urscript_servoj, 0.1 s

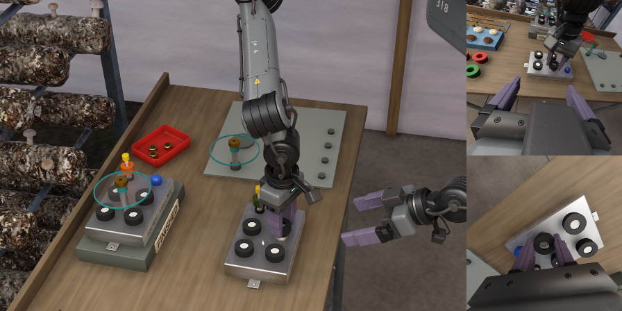R joints 68 26 -112 94 -59 -22 -147, 375 -124 70, 0 0 -100, 84 54 0, 38. L joints 23 41 -109 120 52 -30 21, 277 11 162, 66 -56 -50, -64 -77 0, 94. Torso joints 638. Base. Camera 798 893 1111, -24 -75 -61, -94 33 -5
servoj([1.1792, 0.4527, -1.9588, 1.6447, -1.0284, -0.3880, -2.5606]) # right
rq_move(151) # right
servoj([0.3974, 0.7216, -1.8979, 2.0886, 0.9082, -0.5245, 0.3743]) # left
rq_move(0) # left
set_torso([0.638])
set_base([0.000, 0.000, 0.0000])

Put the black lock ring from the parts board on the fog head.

servoj([1.1678, 0.4460, -1.9649, 1.6240, -1.0123, -0.3894, -2.5748]) # right
rq_move(255) # right
set_base([0.000, 0.000, -0.0002])
